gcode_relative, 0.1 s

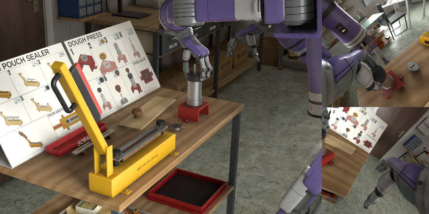R 372 -196 174, 0 0 -100, 100 0 0, 96, tips 15 -12 123, 21 106 124, 4 106 125, -13 107 122. L 424 68 156, 0 -1 -100, 100 -5 0, 50, tips 15 -14 124, 24 -80 125, 6 -79 126, -10 -43 56. Base. Camera -506 1616 737, 53 -77 -36, -82 -57 1

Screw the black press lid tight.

T2 G91 G1 X0.1 Y-0.5 Z0.0 A0.1 B0.0 C-10.7 S36.1
T2 M100 (thumb) -1.0 7.5 2.0
T2 M100 (index) 0.7 -3.6 1.0
T2 M100 (middle) 0.0 -4.1 1.5
